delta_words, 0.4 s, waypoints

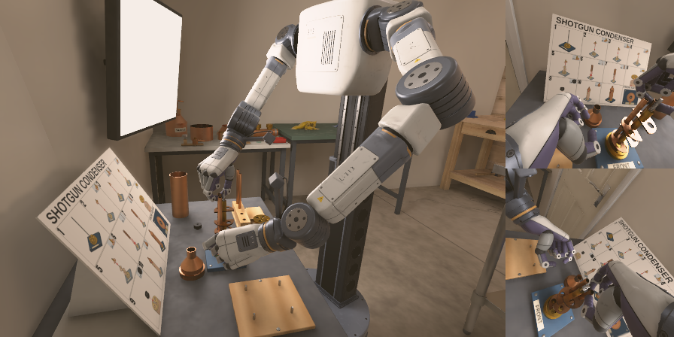R -83 303 651, -6 100 -6, -59 -8 -80, 1, tips 18 34 106, 19 55 108, 6 44 63, -10 42 56, -22 41 51. L -55 369 553, -30 64 70, 92 0 39, 11, tips 18 -28 107, 18 -66 108, 6 -43 74, -10 -40 66, -21 -39 59. Base. Camera 464, 1 31 95, 100 -3 0

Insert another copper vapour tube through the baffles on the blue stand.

R right 0 open 7t500496500i499507500m500500503r500500502l500500502 L open 1t500500500i500500500m500500500r500500500l500500499 B500500500
